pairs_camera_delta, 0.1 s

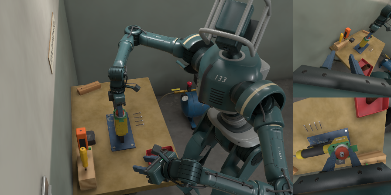R -124 64 1463, 1 79 61, 20 60 -78, 39. L -16 222 1051, -66 5 75, 64 -47 60, 44. Base. Camera 1147, -1 -79 -61

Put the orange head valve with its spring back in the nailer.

R: position x=+1 y=+0 z=+0 grip=+17 | L: position x=+0 y=+0 z=+0 | base forward=+0 left=+0 turn_left=+0.0
